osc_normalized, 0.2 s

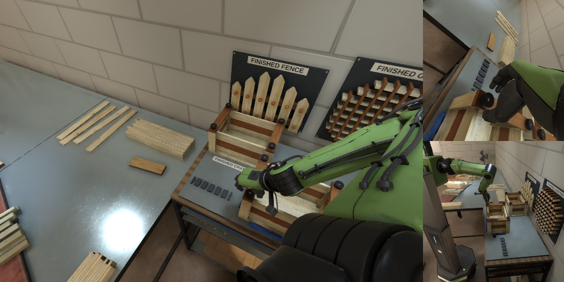R 326 -360 1054, 1 -25 -97, 94 33 -8, 47, tips 15 16 124, 24 78 125, 6 78 125, -10 40 66. Base. Head -35 47. Camera 116 -46 1686, 56 -39 -73, -58 -82 0

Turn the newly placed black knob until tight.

[0.002, 0.001, -0.030, 0.049, -0.006, 0.000, 0.01, 0.000, 0.000, 0.000, 0.000, 0.000, 0.000, 0.000, 0.000, 0.000, 0.000, 0.000, 0.000, 0.000, 0.000, 0.000, 0.000, 0.000]
